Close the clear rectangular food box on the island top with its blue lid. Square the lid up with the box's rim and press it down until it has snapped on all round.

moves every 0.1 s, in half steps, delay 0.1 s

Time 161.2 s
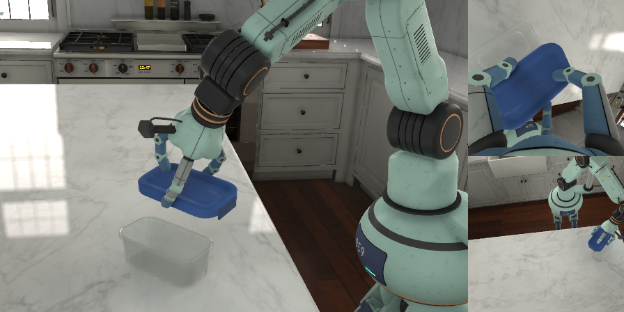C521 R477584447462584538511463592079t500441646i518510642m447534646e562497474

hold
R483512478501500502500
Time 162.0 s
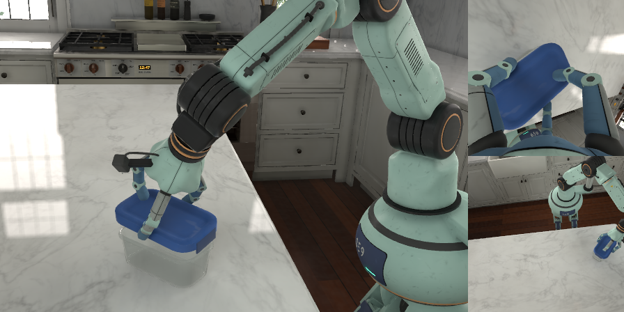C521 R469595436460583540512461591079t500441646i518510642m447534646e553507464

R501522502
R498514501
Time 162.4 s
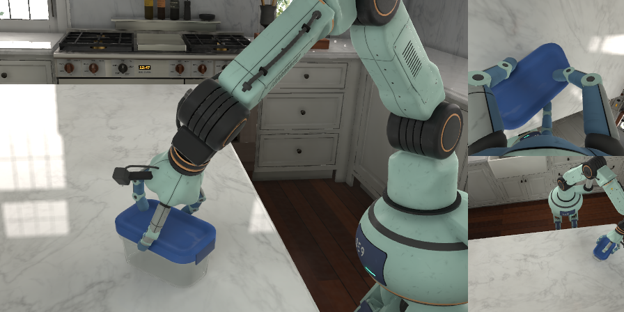C521 R469598436460582540512461591079t500441646i518510642m447534646e552508463

R493500504
R493504504497500495500
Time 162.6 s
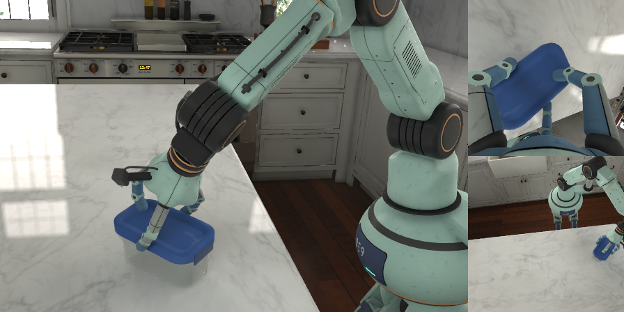C521 R468598437459582540512461591079t500441646i518510642m447534646e552508463

R495510503495500492500
R495510503495500492500
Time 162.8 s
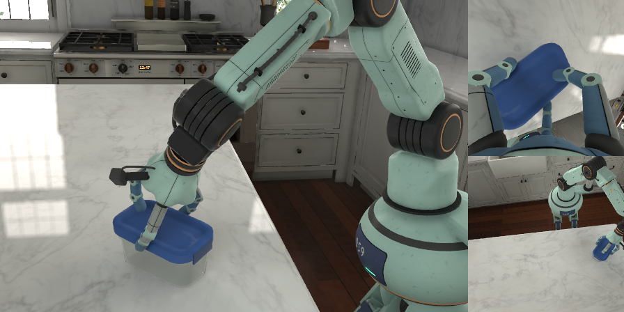C521 R468599437462584539511462592079t500441646i518510642m447534646e551509464

R495510503496500493500
R498506504497500495500
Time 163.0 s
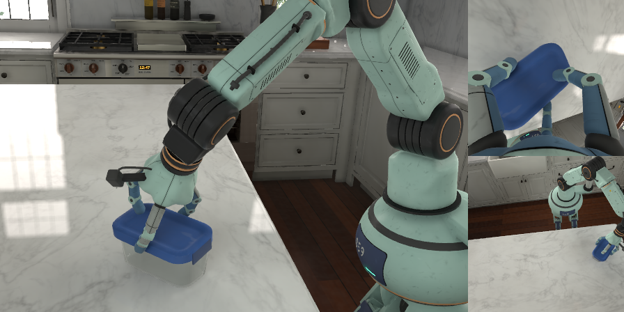C521 R467600438464586537510464593079t500441646i518510642m447534646e550510464

R502502506
R504500507
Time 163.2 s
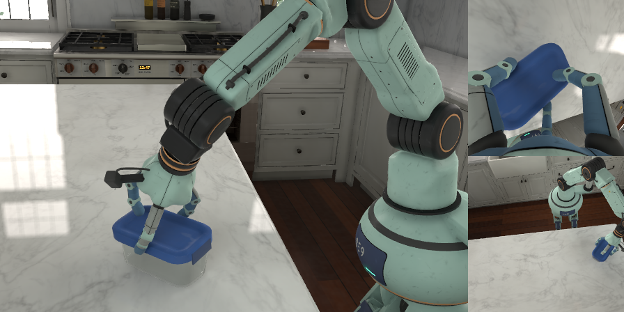C521 R467601438465586537509464593079t500441646i518510642m447534646e550509465

R504500507
R504502507495500503500
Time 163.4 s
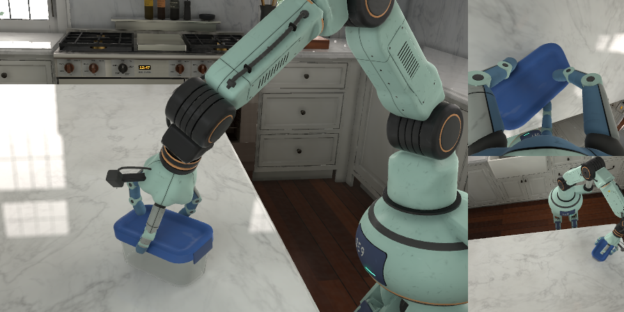C521 R468601439465586537509464593079t500441646i518510642m447534646e550509465

R504504507488500508500
R504506507487500509500
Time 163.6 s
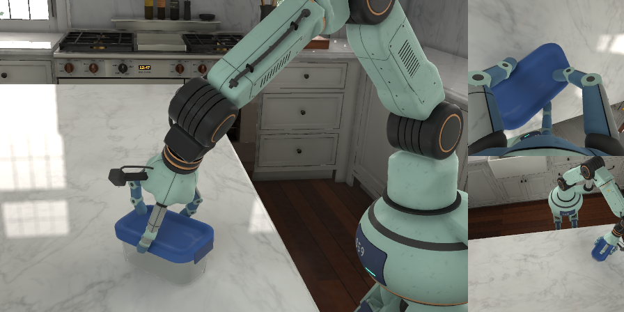C521 R468601439463587533510469594079t500441646i518510642m447534646e552507467

R503508505488500508500
R502508503491500504500
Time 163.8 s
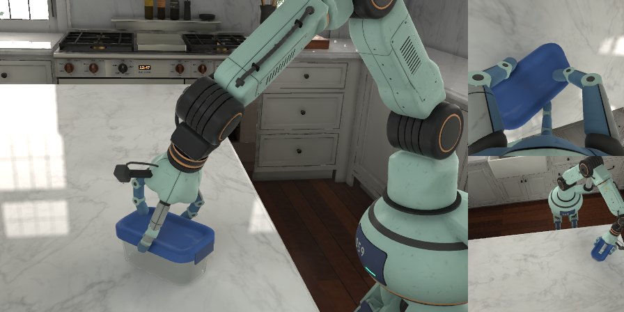C521 R468602440460587529511473596079t500441646i518510642m447534646e553505468

R501508502
hold
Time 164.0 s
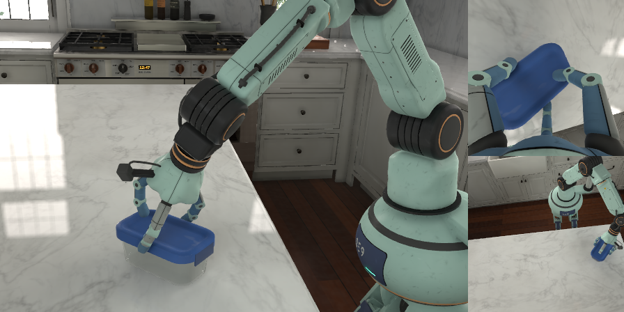C521 R469603440459587527511475596079t500441646i518510642m447534646e553505469

hold
Rm518477499
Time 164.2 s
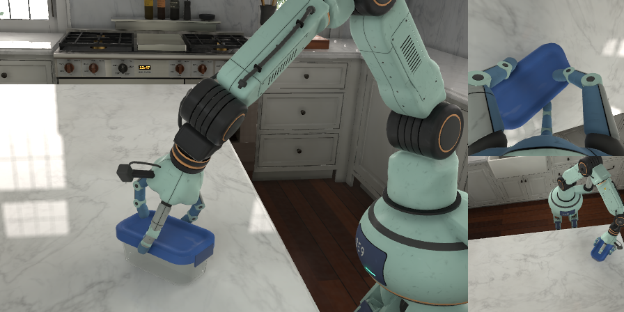C521 R469603440459587527511475596079t500441646i518510642m447534646e553505469

hold
Rt500513500m516487500
Rt500504500m505494501
R500498500t500499500i501501500m499500500
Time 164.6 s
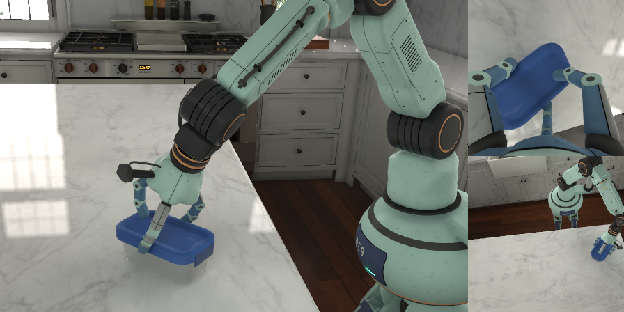C521 R469603440459587527511475596080t500441646i518510642m447536646e553505469

R500496500t500497500i503502500m496500500
R500494500t500495500i505503501m495501500
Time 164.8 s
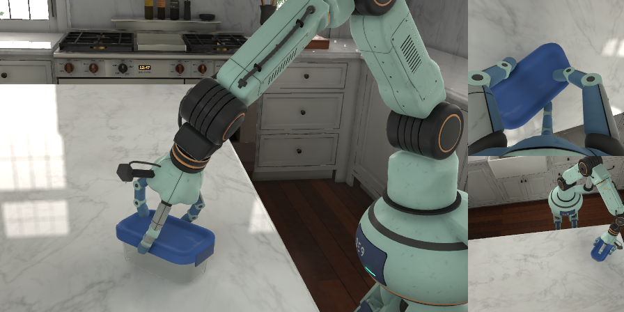C521 R469603440460587527511475596083t500439646i519511642m445536646e553505469

R502486499t500485500i527515504m485505500
R502480499i536521505
